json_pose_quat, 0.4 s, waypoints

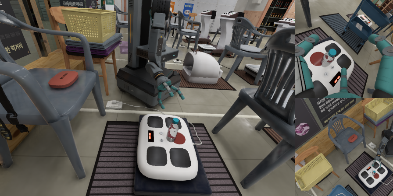R 539 -477 399, 86 -36 -37, -38 -92 0, 122, tips 0 -69 147, 60 34 146, -60 34 146. Camera 793 -1026 799, -50 65 -57, 75 65 9
{"arm": {"position": [0.539, -0.477, 0.399], "rotation": [0.111, 0.813, -0.161, 0.548], "gripper": 0.122, "thumb": [0.000, -0.069, 0.147], "index": [0.060, 0.034, 0.146], "middle": [-0.060, 0.034, 0.146]}}

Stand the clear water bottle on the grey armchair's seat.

{"arm": {"position": [0.539, -0.477, 0.327]}}
